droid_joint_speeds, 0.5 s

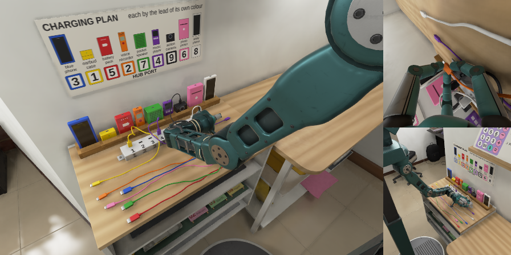R joints -9 19 47 -86 -96 -20, 521 -163 38, 49 -74 -47, 53 67 -52, 16, tips 0 -17 153, 14 8 152, -14 8 152. Torso joints 742. Base. Camera 10 283 592, 61 -42 -67, -55 -83 1

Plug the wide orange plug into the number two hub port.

[0.00, 0.00, -0.01, 0.00, 0.00, 0.00, 1.00, 0.000, 0.000, 0.000, 0.004, 0.003, 0.000, 0.000, 0.000, 0.000, 0.000, 0.000, 0.000, 0.000]
